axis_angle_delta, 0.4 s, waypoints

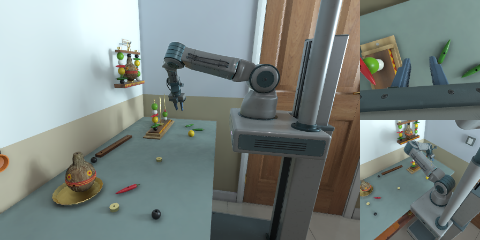R 502 -422 132, -8 -41 -91, -98 19 0, 33. Base. Camera 229 862 434, 20 -94 -28, -98 -21 1

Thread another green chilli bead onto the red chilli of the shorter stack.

position: -7.1 -0.5 -8.0; rotation: 0.00 0.00 -1.00 27.1
base: 0.0 0.0 0.0
